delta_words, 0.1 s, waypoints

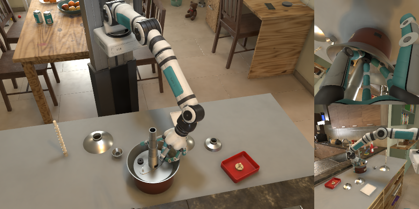R 26 986 764, -44 89 -11, 12 -6 -99, 26, tips 0 -21 146, 104 -34 136, 13 16 145, -12 17 147, -102 -34 138. Base. Camera 1096, 0 67 74, 100 0 0

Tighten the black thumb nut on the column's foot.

R left 1 tipaway 2 ccw 11 tipright 6 open 5t500497500i500500500m503502500r499503499l499500499 B500500500
